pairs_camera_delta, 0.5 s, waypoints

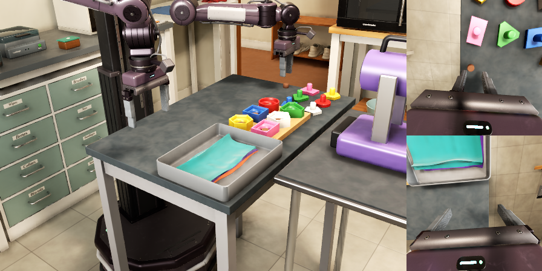R -138 -55 1089, 5 89 45, -61 38 -69, 110. L 302 -233 1548, 5 89 45, -62 38 -69, 36. Base. Camera 570, -5 -89 -45

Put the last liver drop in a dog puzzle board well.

R: position x=-1 y=+0 z=+0 | L: position x=+6 y=+21 z=+22 rotation rx=-0.3 ry=+0.0 rz=+0.2 | base forward=+0 left=+0 turn_left=+0.0
